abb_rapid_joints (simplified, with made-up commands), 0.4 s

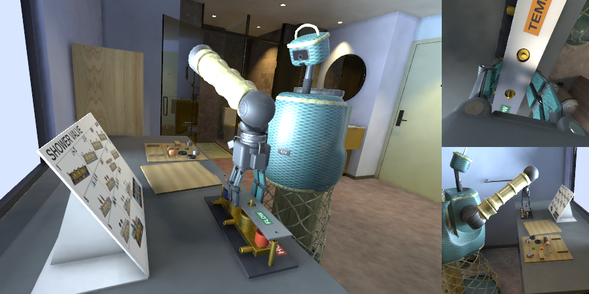R joints 122 9 61 90 -56 -70 6, 729 134 95, 0 0 -100, -87 49 0, 57. Torso joints 497. Base. Camera 1194 411 364, -75 -61 -25, -65 76 9
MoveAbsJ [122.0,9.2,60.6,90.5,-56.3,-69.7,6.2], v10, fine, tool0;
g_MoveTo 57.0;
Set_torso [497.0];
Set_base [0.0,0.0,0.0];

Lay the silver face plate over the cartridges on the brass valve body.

MoveAbsJ [120.9,9.3,60.3,91.0,-57.6,-68.8,6.9], v50, fine, tool0;
g_MoveTo 49.1;
